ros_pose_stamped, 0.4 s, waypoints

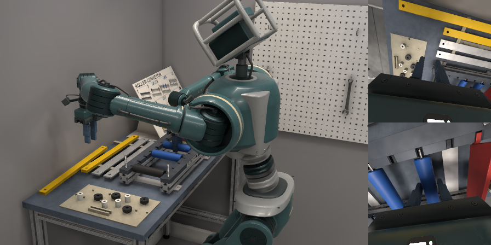R 343 -201 859, -1 0 -100, -1 -100 0, 38. L 538 127 986, 0 1 -100, -1 -100 -1, 26. Base. Camera -354 1345 1586, 37 -86 -34, -92 -40 1
right_pose: {position: {x: 0.3427, y: -0.2011, z: 0.8590}, orientation: {x: 1.000, y: -0.004, z: -0.003, w: 0.001}}
right_gripper: {position: 0.0378}
left_pose: {position: {x: 0.5384, y: 0.1273, z: 0.9864}, orientation: {x: -1.000, y: 0.005, z: -0.001, w: 0.003}}
left_gripper: {position: 0.0264}
base: {forward: 0.0000, left: 0.0000, turn_left: 0.000}

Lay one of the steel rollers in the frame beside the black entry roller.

right_pose: {position: {x: 0.3435, y: -0.2031, z: 0.8871}, orientation: {x: 1.000, y: -0.004, z: -0.001, w: 0.001}}
left_pose: {position: {x: 0.5384, y: 0.1271, z: 0.9867}, orientation: {x: -1.000, y: 0.005, z: -0.001, w: 0.003}}
base: {forward: 0.0000, left: -0.0002, turn_left: 0.000}
